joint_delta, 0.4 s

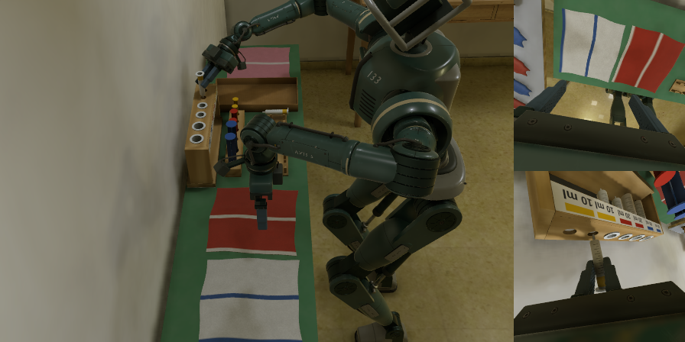R joints 82 62 -90 91 -60 28 -38, 605 -237 217, 60 63 -50, -72 70 1, 16. L joints -20 120 26 108 118 -85 28, 394 367 301, 0 0 -100, 0 -100 0, 110. Torso joints 346. Base. Camera 346 1184 1195, 5 -72 -69, -100 -3 -4

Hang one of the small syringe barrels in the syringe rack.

R487498504496508496490495 B500500500
